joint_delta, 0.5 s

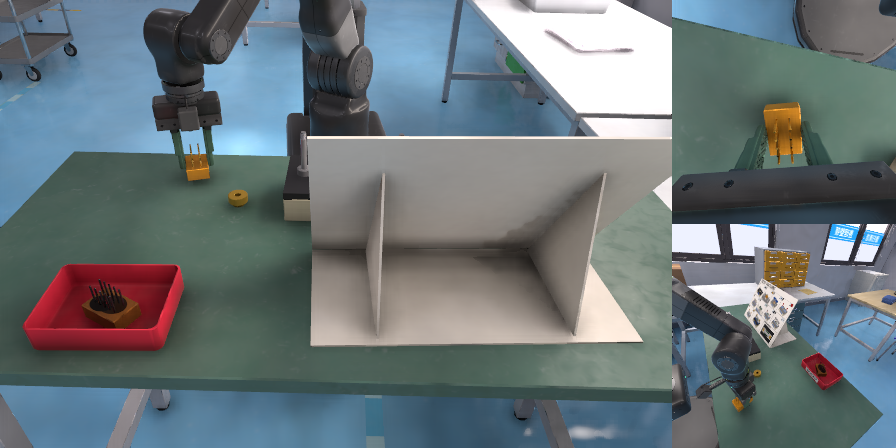R joints 37 27 99 0 54 -48, 351 -298 38, 0 0 -100, -18 98 0, 39. Torso joints 328. Base. Camera 1195 -120 485, -81 8 -58, 9 100 1

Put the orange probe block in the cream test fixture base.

R377382500492602420486
